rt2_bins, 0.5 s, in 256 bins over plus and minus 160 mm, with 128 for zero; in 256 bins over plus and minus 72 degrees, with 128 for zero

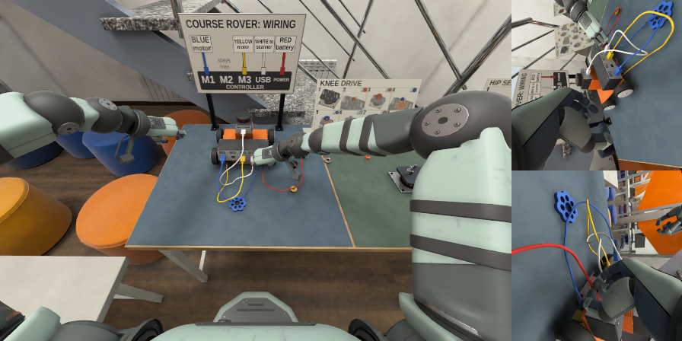R 575 -24 73, 49 1 -87, -1 100 0, 0, tips 15 29 91, 16 45 92, 5 37 62, -8 34 55. L 564 265 198, 48 23 -85, -43 90 0, 11, tips 14 -23 91, 14 -56 91, 6 -37 63, -8 -34 55. Base. Head 0 49. Camera 132 1 546, 66 0 -75, 0 -100 0

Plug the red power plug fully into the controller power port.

0 143 126 128 128 127 133 255 130 140 122 130 117 121 128 128 123 128 128 124 127 128 128 128 128 128 219 128 128 128 128 128 128 128 128 128 128 128 128 128 128 128 128 128
